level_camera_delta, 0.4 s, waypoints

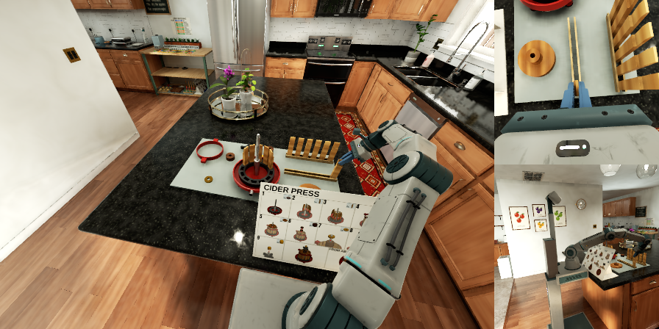R 457 574 614, -50 86 12, 22 0 97, 8. Base. Head 11 44. Camera 714, 0 70 72, 100 0 0

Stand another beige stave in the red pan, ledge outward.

R484456497500506500492 B500500500
